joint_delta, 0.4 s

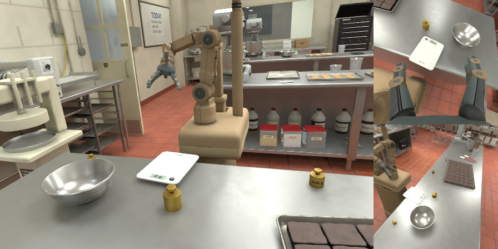R joints 99 -19 126 10 117 -79, 211 -128 290, 79 14 -60, 32 -93 20, 106, tips 0 -63 122, 10 62 123, -10 62 123. Torso joints 491. Camera 1150 284 464, -89 -31 -33, -30 95 -8

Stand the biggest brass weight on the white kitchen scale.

R437503527562415559487t500512500i500489500m500489500
